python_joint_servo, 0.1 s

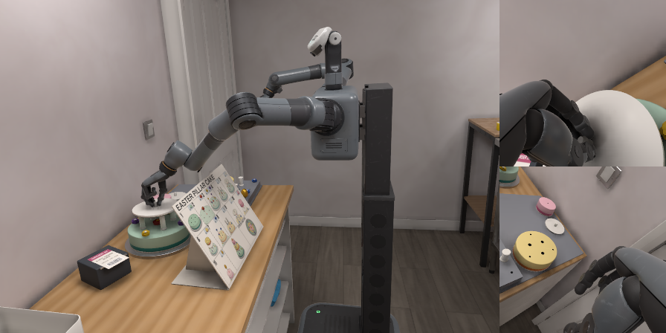R joints 75 127 -77 119 124 -49 -22, 458 -457 322, -1 0 -100, 90 43 -1, 22, tips 17 20 124, 26 73 125, 6 43 75, -13 40 67. L joints 91 69 -116 95 50 -37 85, 694 310 161, 5 4 -100, -98 -20 -5, 4, tips 16 -36 123, 24 -56 124, 6 -58 124, -13 -42 57. Torso joints 732. Base. Camera -22 1496 671, 26 -92 -29, -96 -25 -8
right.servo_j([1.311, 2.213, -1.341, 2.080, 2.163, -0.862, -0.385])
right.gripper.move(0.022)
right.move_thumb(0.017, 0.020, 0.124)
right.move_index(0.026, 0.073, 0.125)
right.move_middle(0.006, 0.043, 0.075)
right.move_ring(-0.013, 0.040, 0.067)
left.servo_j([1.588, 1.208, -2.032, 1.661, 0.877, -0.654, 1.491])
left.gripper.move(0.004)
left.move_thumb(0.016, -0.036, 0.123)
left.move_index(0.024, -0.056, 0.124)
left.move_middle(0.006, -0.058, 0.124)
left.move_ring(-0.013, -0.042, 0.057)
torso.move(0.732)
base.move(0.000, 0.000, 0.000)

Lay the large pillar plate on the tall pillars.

right.servo_j([1.310, 2.209, -1.341, 2.079, 2.161, -0.861, -0.382])
right.gripper.move(0.023)
right.move_thumb(0.017, 0.019, 0.124)
right.move_middle(0.006, 0.044, 0.074)
right.move_ring(-0.013, 0.040, 0.066)
left.servo_j([1.573, 1.195, -2.033, 1.645, 0.862, -0.642, 1.505])
left.gripper.move(0.000)
left.move_thumb(0.019, -0.053, 0.117)
left.move_index(0.024, -0.048, 0.121)
left.move_middle(0.006, -0.050, 0.121)
left.move_ring(-0.013, -0.041, 0.057)
